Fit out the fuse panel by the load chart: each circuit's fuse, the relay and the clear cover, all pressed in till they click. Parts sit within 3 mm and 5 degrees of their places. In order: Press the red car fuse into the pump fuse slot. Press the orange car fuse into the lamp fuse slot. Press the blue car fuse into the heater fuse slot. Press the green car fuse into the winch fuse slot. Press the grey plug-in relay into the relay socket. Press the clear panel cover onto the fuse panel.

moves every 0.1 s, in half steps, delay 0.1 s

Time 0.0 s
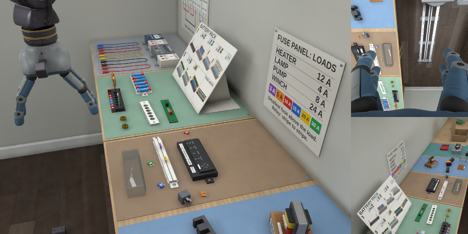C531 R434588397500600499404499472126t518426647i518574647m482574647r482426647e376500326

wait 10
B501500496
B505500485
B511500470
B517500456
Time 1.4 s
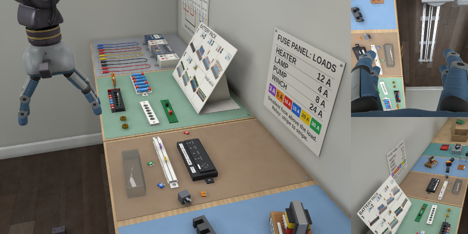C531 R437587397500600499403499474126t518426647i518574647m482574647r482426647e377500327

B521500444
B524501434
B526503427
B528505424
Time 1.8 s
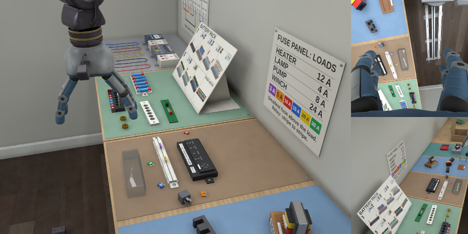C531 R459588394499600499400499491126t518426647i518574647m482574647r482426647e387500335

B528506424
B526506427
B522507434
B519507444
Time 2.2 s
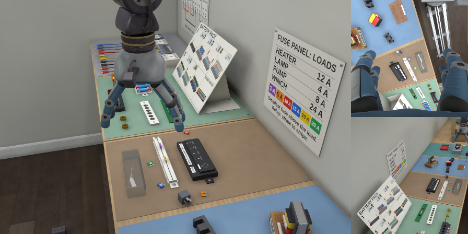C531 R483588386499600500401499513126t518426647i518574647m482574647r482426647e401500343

B515506456
B510505469
B504503484
hold
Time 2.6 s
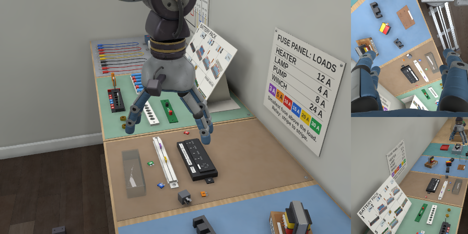C531 R494588379499600500403499524126t518426647i518574647m482574647r482426647e409500347

hold
hold
hold
R503502515500506500500t500501500
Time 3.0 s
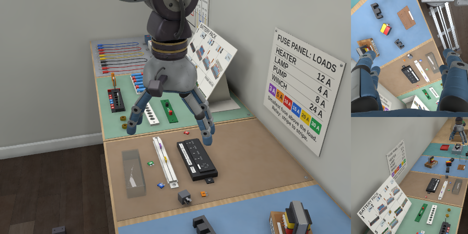C531 R494588378499600500403499524126t518426647i518574647m482574647r482426647e409500346

R511504532500512498500t500504500i500496500m500496500r500504500
R518506558500520498500t500507500i500493500m500493500r500507500
R524508581500528500500t500510500i500490500m500490500r500510500
R532516605502538500500t500510500i500489500m500489500r500511500
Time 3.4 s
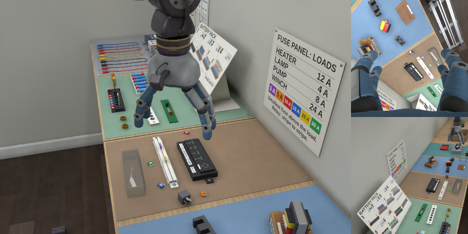C531 R497588387500600499406500534120t518432647i518568647m482568647r482432647e412500349

R536522618502542500500t500509500i500489500m500489500r500511500
R539528625502544500500t500506500i500489500m500489500r500511500
R539532625502544500500t500505500i500489500m500489500r500511500
R537538622502544500500t500505500i500489500m500489500r500511500
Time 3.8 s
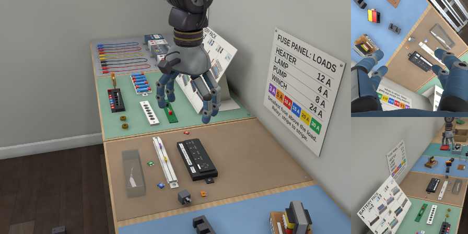C531 R504593411500600499421500561096t518442647i518555647m482555647r482445647e425505360

R536544620502544500500t500507500i500489498m500489498r500511498
R536552618502542498500t500508499i500489493m500489493r500511493
R535556614502540498500t500508500i500489489m500489489r500511489
R533560610502540500500t500508497i500490486m500490486r500510486
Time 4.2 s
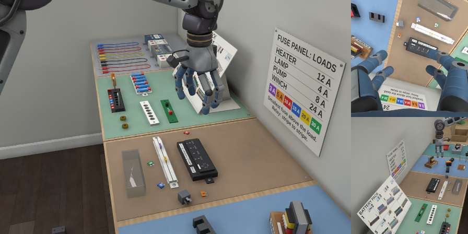C531 R512603436500600500443500582074t518451647i518541643m482541643r482459643e439515376

R532562603502538500500t500509494i500490490m500490490r500510490
R530556593502534500500t500509491i500490494m500490494r500510494
R525548578500528498500t500509488i500489498m500489498r500511498
R517536554500520498500t500509489i500490499m500490499r500510499
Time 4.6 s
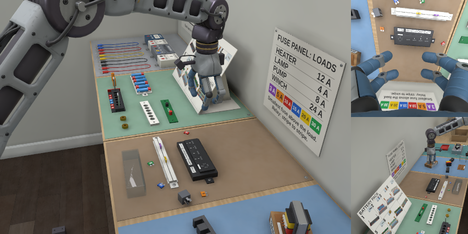C531 R518615457499600500466500594050t518462639i518528631m482528631r482472631e450530392

R510524536502512498500t500509493i500494500m500494500r500506500
R505512517502506500500t500508497i500495500m500495500r500505500
R503504507t500507500
Rt500506500
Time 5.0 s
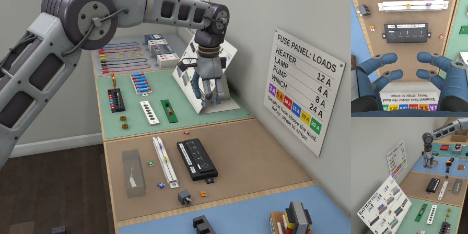C531 R520619463500600500474500596031t518473631i518520631m482520631r482480631e453538399

Rt500506500
Rt500506500
R500508500t500503498i500494497m500494497r500506497e500504502
R502522502t500501500i500500499m500500499r500500499e499516506
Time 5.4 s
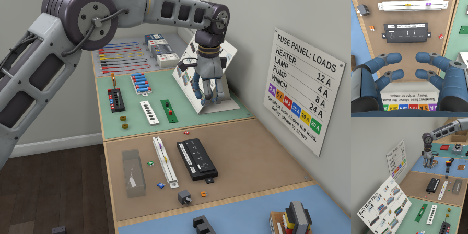C531 R520619463500600500473500596022t518480631i518519631m482519631r482481631e453538399

R501540504t500501500i500501500m500501500r500499500e501528508
R502552502e501532508
R500552500e499530508
R500550500e499530506
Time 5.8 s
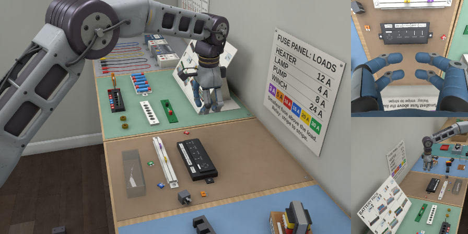C531 R521628464500600500473500596021t518481631i518518630m482518630r482482630e453543400

R500544500e499530506
R498542498e497530504
R498542498e497532504
R498546498e497534504
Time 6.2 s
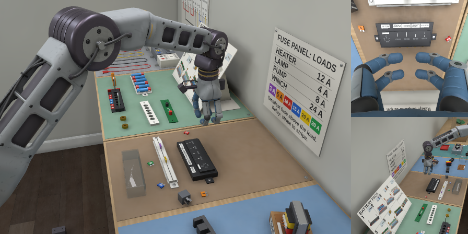C531 R520638464500600500473500596021t518482631i518519630m482519630r482481630e453549401

R500538498e498532502
R500524498e496524499
R500506498
hold
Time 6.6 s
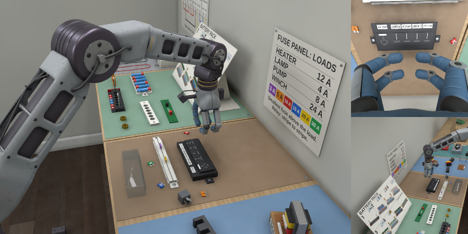C531 R520644463500600500473500596021t518482631i518519630m482519630r482481630e453556402

hold
R500504500
hold
R500502502500508498500
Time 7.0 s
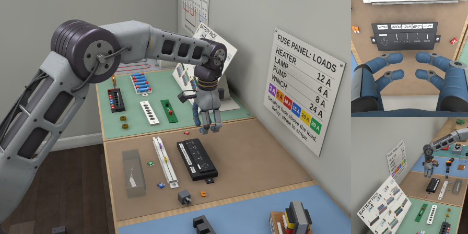C531 R520644463500600500473500596021t518482631i518519630m482519630r482481630e453556402

R497504508500522498500
R493510517501542496500
R489518527499568492500
R484522534500588488500
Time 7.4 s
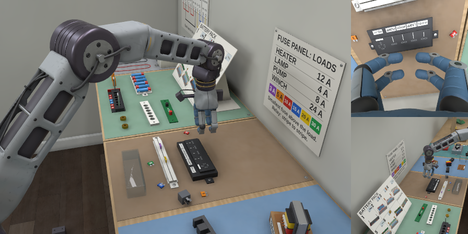C531 R520646465502600500495500600021t518482631i518519630m482519630r482481630e452556402

R479524537498600487500
R479524541496604489500
R476528544494606491500
R474532546492606490500
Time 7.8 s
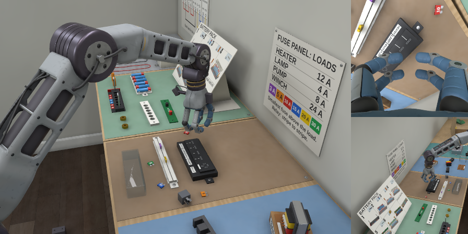C531 R516650473509599493561500579021t518482631i518519630m482519630r482481630e450559409

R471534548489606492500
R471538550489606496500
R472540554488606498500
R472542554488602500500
